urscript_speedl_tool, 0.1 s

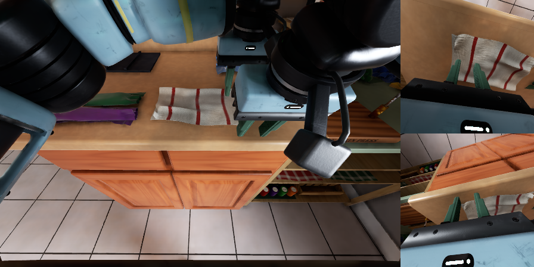R 98 181 170, -1 95 30, -100 -1 0, 32. L 90 181 306, 0 100 10, -100 0 2, 31. Base. Head 0 49. Camera 1157, 0 75 66, 100 0 0

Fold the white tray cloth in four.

speedl(in_tool([0.000, 0.000, 0.000, 0.00, 0.00, 0.00]), a=5) # right
rq_move(180) # right
speedl(in_tool([0.000, 0.000, 0.000, 0.00, 0.00, 0.00]), a=5) # left
rq_move(184) # left
set_base([0.244, -0.067, 0.01])
set_head([0.00, 0.00])
